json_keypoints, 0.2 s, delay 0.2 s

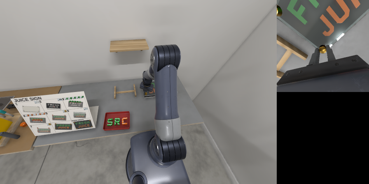R 523 -1 57, 0 -1 -100, -52 -86 0, 25. Base. Head -8 52. Camera 16 144 749, 61 -9 -79, -14 -99 0
{"arm": {"points": [522.6, -0.4, 177.1, 534.1, 18.3, 57.0, 511.0, -20.3, 57.2]}, "base": [0.0, 0.0, 0.000], "head": [-0.139, 0.909]}

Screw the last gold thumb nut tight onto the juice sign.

{"arm": {"points": [522.2, -1.1, 177.3, 539.9, 0.4, 57.3, 505.1, -4.2, 57.3]}, "base": [0.0, -0.1, 0.000], "head": [-0.138, 0.909]}
